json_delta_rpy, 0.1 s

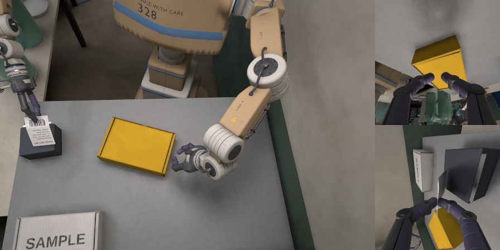R 512 -343 155, 70 51 -50, -46 -21 -86, 0, tips 0 -7 145, 0 6 146. L 496 169 173, -16 -47 -87, 95 -32 0, 11, tips 0 15 145, 0 -13 146. Base. Camera 684 175 960, -36 -1 -93, -27 96 10

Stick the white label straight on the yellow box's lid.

{"right": {"position": {"x": -2.2, "y": 22.5, "z": 1.7}, "rotation": {"roll": -0.1, "pitch": 0.5, "yaw": -1.8}}, "left": {"position": {"x": -0.1, "y": 0.4, "z": -0.1}, "grip": 0.10, "thumb": {"thumb_x": 0.0, "thumb_y": 2.4, "thumb_z": 1.1}, "index": {"index_x": 0.0, "index_y": -3.0, "index_z": 1.0}}}
